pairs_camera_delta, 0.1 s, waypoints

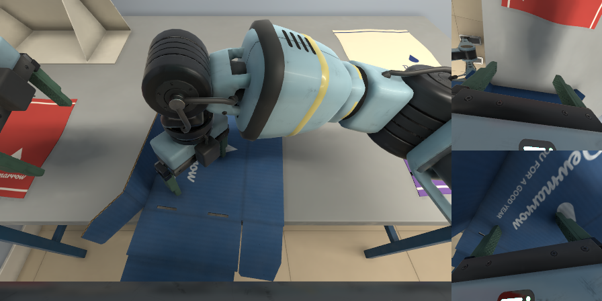R -51 35 398, 0 56 83, 70 -59 40, 105. L -269 -27 312, 0 41 91, 3 -91 41, 110. Base. Head 0 56. Camera 365, 0 -56 -83

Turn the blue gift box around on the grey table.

R: position x=-15 y=-9 z=+12 rotation rx=-0.1 ry=+9.1 rz=+14.5 grip=+1 | L: position x=+0 y=-1 z=+0 rotation rx=-0.1 ry=+0.0 rz=+0.0 | base forward=+0 left=+0 turn_left=+0.0 | head pan=+0.0 tilt=-0.5
